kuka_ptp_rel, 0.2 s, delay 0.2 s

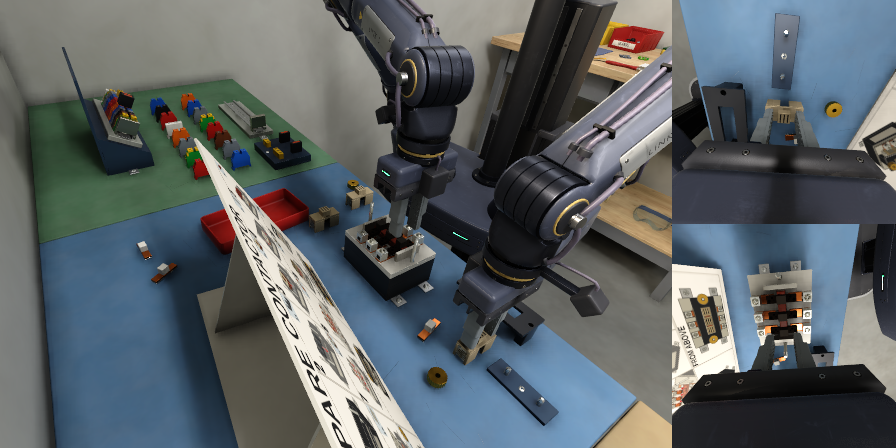R joints -19 47 37 83 -40 78 -15, 423 75 117, 0 -1 -100, -99 16 0, 27. L joints 6 25 7 104 -28 55 -82, 448 244 44, 0 0 -100, 99 -15 0, 31. Torso joints 462. Camera 834 342 479, -55 -56 -61, -74 67 5

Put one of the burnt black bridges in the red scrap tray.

R: PTP_REL {A1 0.13, A2 0.72, A3 -0.52, A4 0.94, A5 -0.57, A6 -1.53, A7 0.49}
